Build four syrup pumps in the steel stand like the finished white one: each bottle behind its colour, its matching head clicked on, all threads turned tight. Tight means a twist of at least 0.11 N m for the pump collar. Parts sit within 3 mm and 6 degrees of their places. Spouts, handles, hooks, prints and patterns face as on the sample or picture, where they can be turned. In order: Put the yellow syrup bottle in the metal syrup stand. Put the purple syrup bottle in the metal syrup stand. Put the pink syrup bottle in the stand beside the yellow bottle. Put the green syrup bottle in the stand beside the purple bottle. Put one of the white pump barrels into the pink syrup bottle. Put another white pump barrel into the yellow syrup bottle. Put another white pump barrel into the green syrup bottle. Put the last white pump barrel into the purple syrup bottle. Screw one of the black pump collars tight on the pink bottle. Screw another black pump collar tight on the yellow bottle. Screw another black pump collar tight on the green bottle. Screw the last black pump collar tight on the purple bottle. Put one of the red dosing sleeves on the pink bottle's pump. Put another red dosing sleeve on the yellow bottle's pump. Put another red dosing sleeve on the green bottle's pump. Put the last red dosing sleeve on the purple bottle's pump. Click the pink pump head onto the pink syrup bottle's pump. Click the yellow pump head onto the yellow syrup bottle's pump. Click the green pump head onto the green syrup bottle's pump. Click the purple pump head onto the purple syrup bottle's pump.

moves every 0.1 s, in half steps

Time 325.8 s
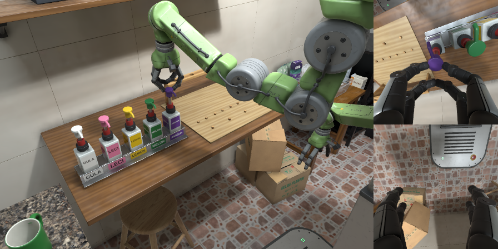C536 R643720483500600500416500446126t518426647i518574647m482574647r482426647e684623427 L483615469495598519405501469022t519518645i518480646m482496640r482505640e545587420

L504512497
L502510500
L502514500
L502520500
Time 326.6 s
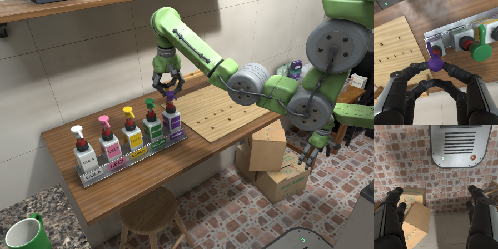C536 R644720483500600500416500446126t518426647i518574647m482574647r482426647e684623427 L484619469494598518405500468022t519518645i518480645m482496640r482505640e546591420

L500536500
hold
hold
L502516500502500498500
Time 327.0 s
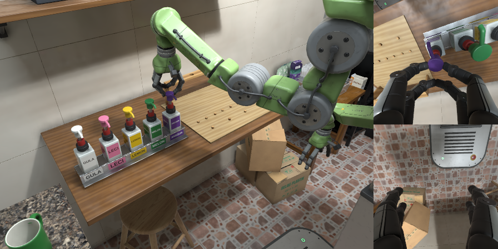C536 R644720483500600500416500446126t518426647i518574647m482574647r482426647e684623427 L484619469494598518405500468022t519519645i518480645m482496640r482505640e545591420

L504500497502500500500t500471485i500541477m500526483r500474483
L502498500t500489497i500516495m500510496r500490496
Lt500501500i500500501m500500501r500500501
Lt500501500i500499500m500499500r500501500
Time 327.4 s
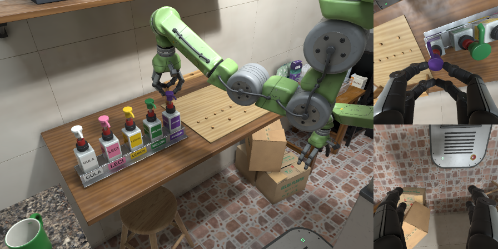C536 R643720483500600500416500446126t518426647i518574647m482574647r482426647e684623427 L484618469494598519405500468024t519520646i518479646m482495641r482506641e546591420

Lt500501499i500499499m500499499r500501499
L504500497t500501499i500499499m500499499r500501499
Lt500505500i500495500m500493501r500507501
Lt500507501i500494501m500486504r500513504
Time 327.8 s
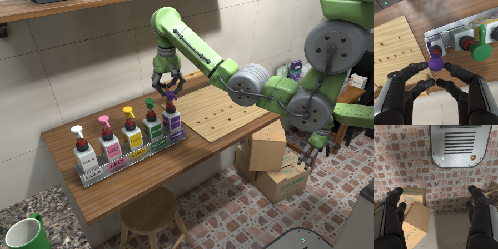C536 R643720483500600500416500446126t518426647i518574647m482574647r482426647e684623427 L484619469494598519405500468030t519523645i518477646m482492641r482509641e546591420

Lt500507501m500484504r500515504
Lt500502501i500498501m500487504r500513504
Lm500492502
Li500501500m500495501r500505501
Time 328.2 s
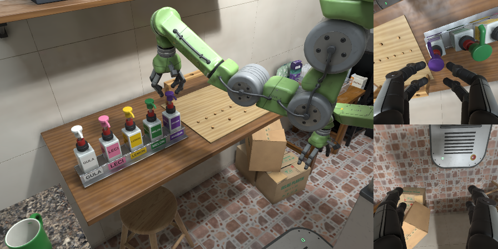C536 R643720483500600500416500446126t518426647i518574647m482574647r482426647e684623427 L484619469494598519405500468039t519528647i518472647m482476646r482525646e546591420

Lm500497501r500503501
hold
hold
L502480500t500505500i500494500m500494500r500506500
L507460503t500506500m500494500r500506500
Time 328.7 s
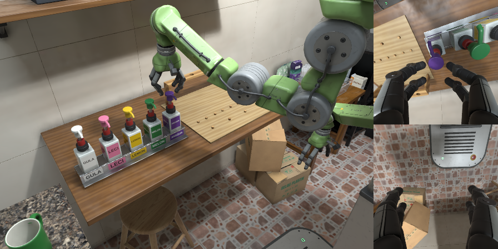C536 R643720483500600500416500446126t518426647i518574647m482574647r482426647e684623427 L484617469494598519405500468040t519528647i518472647m482472647r482528647e546590420

L520456513502500502500
L536466527505500503500
Re500502500 L556480548508500503500e531498508
L572492564510502503500e540512510
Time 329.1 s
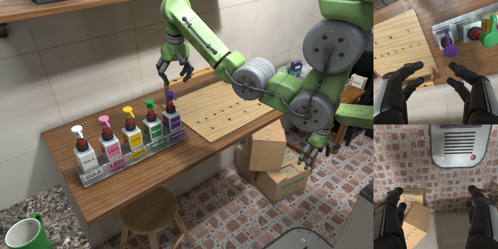C536 R643719483500600500416500446126t518426647i518574647m482574647r482426647e684623427 L492610477492597523405500468050t519533647i518467647m482467647r482533647e550587421

Re498498500 L579502569511502504500e539532515
L574508566508500503500e535536517
L558510552506500501500
L539508535
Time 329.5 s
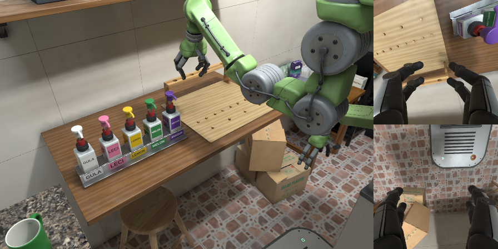C536 R643720483500600500416500446126t518426647i518574647m482574647r482426647e684623427 L505612489490595528405499468050t519533647i518467647m482467647r482533647e557593425

L520502515502500500500
L507500503
hold
hold
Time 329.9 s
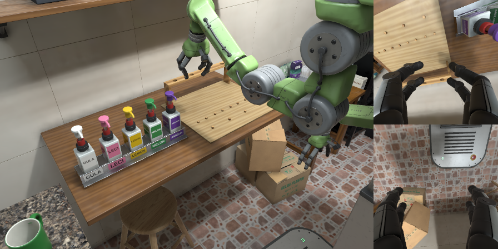C536 R643720483500600500416500446126t518426647i518574647m482574647r482426647e684623427 L507612491490595529405499468050t519533647i518467647m482467647r482533647e558594425

hold
hold
hold
hold
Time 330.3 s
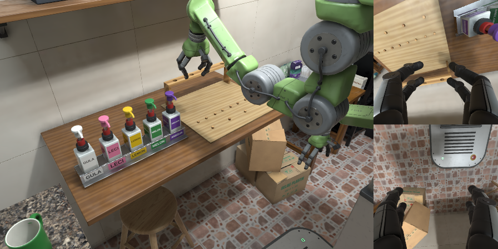C536 R643720483500600500416500446126t518426647i518574647m482574647r482426647e684623427 L507612491490595529405500468050t519533647i518467647m482467647r482533647e558594425

hold
hold
hold
hold
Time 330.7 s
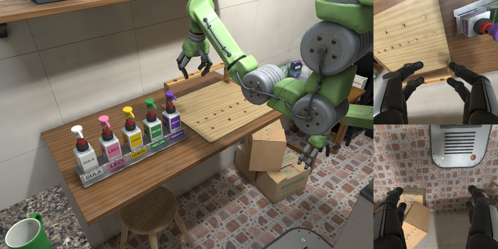C536 R643720483500600500416500446126t518426647i518574647m482574647r482426647e684623427 L507612491490595529405500468050t519533647i518467647m482467647r482533647e558594425

done
